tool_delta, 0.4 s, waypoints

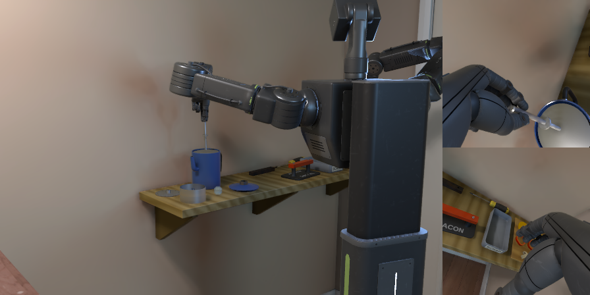R 520 198 1924, 0 100 0, -34 0 94, 81, tips 13 -10 103, 18 89 104, 3 90 105, -11 90 102, -24 88 86. L -64 224 1861, 0 100 0, 6 0 -100, 0, tips 13 -33 104, 20 -47 105, 5 -43 105, -8 -35 52, -18 -34 47. Base. Camera 490, 0 18 98, 100 0 0

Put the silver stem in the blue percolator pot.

R500500500 L503499566500499500501t500498499i499503499m500501499r500500500l500500500 B500500500
